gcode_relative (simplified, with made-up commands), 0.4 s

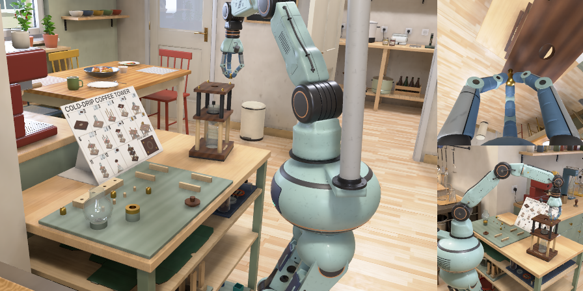R 247 -541 332, 0 0 -100, 95 -30 0, 11, tips 0 -13 145, 12 7 146, -12 7 146. Base. Camera 262 1290 657, 1 -94 -33, -100 -3 4

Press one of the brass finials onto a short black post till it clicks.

G91 G1 X-0.4 Y-0.3 Z-5.3 A0.4 B0.1 C0.2 S12.3
